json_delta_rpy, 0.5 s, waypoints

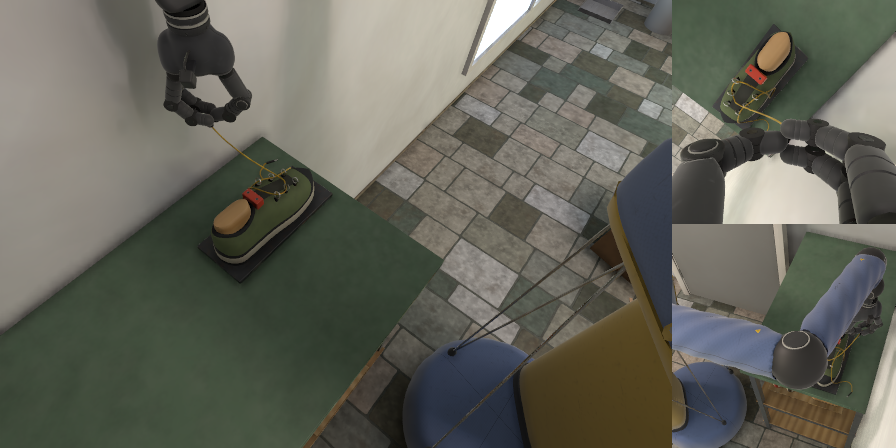R 795 -332 260, 0 1 -100, 100 1 0, 0, tips 0 -8 158, 15 6 159, -15 7 160. Base. Camera 585 218 792, -2 -54 -84, -100 -4 5

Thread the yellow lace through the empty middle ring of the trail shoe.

{"arm": {"position": {"x": 1.4, "y": 0.8, "z": -0.7}, "rotation": {"roll": 0.0, "pitch": -0.1, "yaw": 0.0}, "thumb": {"thumb_x": 0.0, "thumb_y": 2.2, "thumb_z": -1.4}, "index": {"index_x": 0.0, "index_y": -0.4, "index_z": -0.7}, "middle": {"middle_x": 0.0, "middle_y": -2.3, "middle_z": -1.4}}}
